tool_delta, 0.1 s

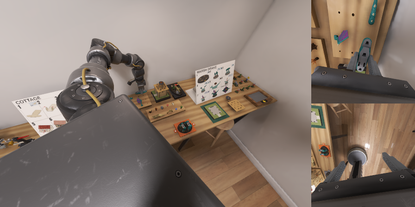R 535 311 4, 0 100 0, 64 0 -77, 110. L -126 668 644, 0 100 1, -27 0 96, 29. Base. Head 50 53. Camera 759, 0 80 61, 100 0 0

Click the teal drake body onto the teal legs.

R500501500500500500500 L476465465501501530471 B500500500
